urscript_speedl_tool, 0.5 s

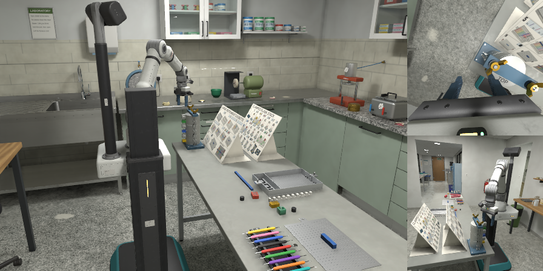R -148 437 2114, 1 100 1, 77 0 -64, 60. Base. Camera 713, 0 30 95, 100 0 0

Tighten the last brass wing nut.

speedl(in_tool([0.088, 0.030, 0.002, -0.01, -0.01, -0.38]), a=5)
rq_move(116)
set_base([0.000, 0.000, 0.000])
